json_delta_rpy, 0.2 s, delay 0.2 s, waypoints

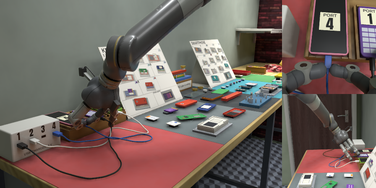R 717 92 873, 59 -1 -81, 3 -100 3, 4, tips 0 -16 159, 30 95 176, 0 11 161, -30 94 177. Camera 52 652 1161, 61 -76 -22, -78 -63 1

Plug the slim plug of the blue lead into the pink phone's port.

{"arm": {"position": {"x": 0.3, "y": 0.2, "z": 0.1}, "rotation": {"roll": -0.1, "pitch": 0.2, "yaw": -0.1}, "grip": 0.00, "thumb": {"thumb_x": 0.0, "thumb_y": 13.0, "thumb_z": -9.0}, "index": {"index_x": 0.0, "index_y": 7.0, "index_z": -4.0}, "middle": {"middle_x": 0.0, "middle_y": -20.0, "middle_z": -13.0}, "ring": {"ring_x": 0.0, "ring_y": 8.0, "ring_z": -4.0}}}
